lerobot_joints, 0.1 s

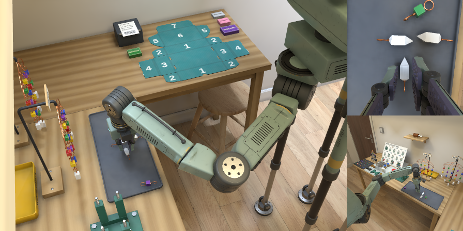R joints -38 80 71 94 -88 -99 -149, 763 -111 50, 1 -20 -98, -100 -6 0, 19. Torso joints 590. Base. Camera 813 715 983, -19 -68 -71, -95 30 -4
{"j1.pos": -37.8, "j2.pos": 80.1, "j3.pos": 71.2, "j4.pos": 94.3, "j5.pos": -87.5, "j6.pos": -99.2, "j7.pos": -148.6, "grip.pos": 16, "t1.pos": 589.7, "forward.pos": 0.0, "left.pos": 0.0, "turn_left.pos": 0.0}

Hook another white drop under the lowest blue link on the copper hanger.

{"j1.pos": -37.8, "j2.pos": 79.9, "j3.pos": 71.4, "j4.pos": 94.2, "j5.pos": -87.3, "j6.pos": -99.1, "j7.pos": -148.4, "grip.pos": 16, "t1.pos": 589.6, "forward.pos": -0.2, "left.pos": 0.1, "turn_left.pos": 0.0}
